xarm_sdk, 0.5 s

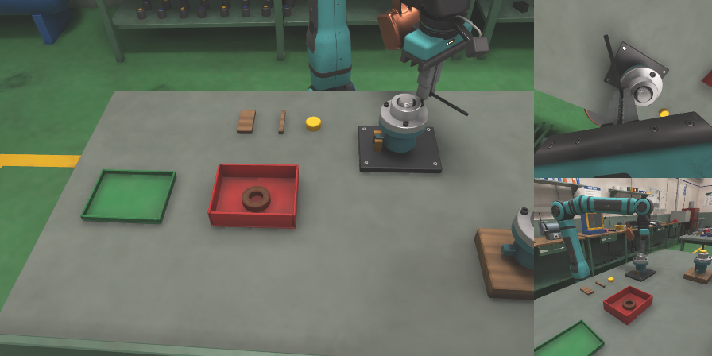R 460 183 138, -1 -1 -100, 71 -70 0, 4. Camera 1178 55 662, -67 -16 -73, -16 98 -7
arm.set_servo_cartesian([459.7, 182.6, 137.6, -179.9, 0.7, 45.4])
arm.set_gripper_position(33)

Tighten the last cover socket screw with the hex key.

arm.set_servo_cartesian([456.9, 183.5, 146.1, -179.7, 0.8, 78.7])
arm.set_gripper_position(3)
